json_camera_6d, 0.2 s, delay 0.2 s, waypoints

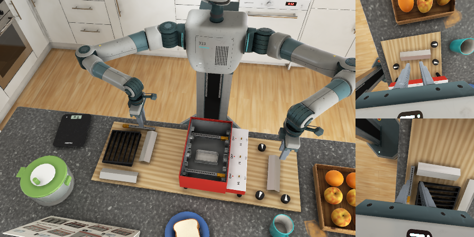R -184 18 1481, 5 61 79, -17 78 -60, 32. L 446 147 1210, 6 61 79, -18 79 -59, 32. Base. Camera 2193, -5 -61 -79
{"right": {"position": [-0.184, 0.018, 1.481], "rotation": [0.983, 0.107, -0.147, -0.174, 0.784, -0.595], "gripper": 0.032}, "left": {"position": [0.446, 0.147, 1.210], "rotation": [0.981, 0.113, -0.156, -0.184, 0.785, -0.591], "gripper": 0.032}, "base": [0.000, 0.000, 0.000]}

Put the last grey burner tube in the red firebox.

{"right": {"position": [-0.210, 0.011, 1.518], "rotation": [0.983, 0.106, -0.148, -0.174, 0.788, -0.591], "gripper": 0.032}, "left": {"position": [0.446, 0.147, 1.211], "rotation": [0.982, 0.114, -0.153, -0.183, 0.792, -0.582], "gripper": 0.032}, "base": [0.001, 0.000, -0.001]}
